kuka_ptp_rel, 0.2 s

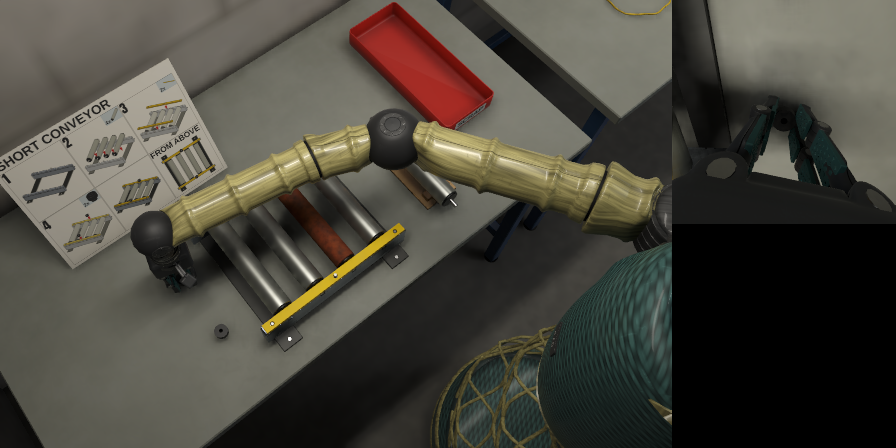R joints 85 7 87 53 88 84 -88, 948 71 32, 1 1 -100, 72 70 1, 25. Torso joints 633. Base. Camera 457 398 1371, 15 -38 -91, -94 -35 -1

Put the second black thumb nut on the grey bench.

PTP_REL {A1 -0.01, A2 -0.11, A3 -0.02, A4 -0.17, A5 0.05, A6 0.09, A7 0.05}
GRIP(45.6)
